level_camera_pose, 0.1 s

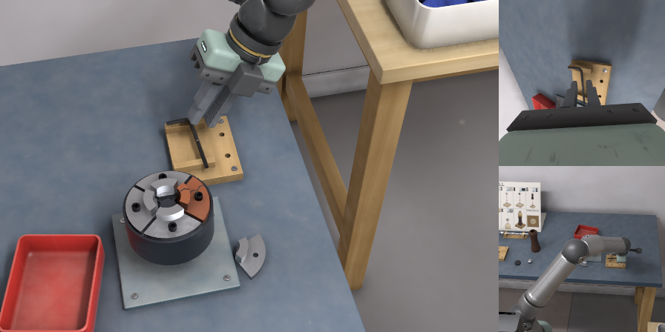R -56 711 682, -48 87 -15, 82 50 26, 16. Camera 768, 1 77 64, 100 -1 0
R486678421452587485582550526016

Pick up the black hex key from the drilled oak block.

R484682420
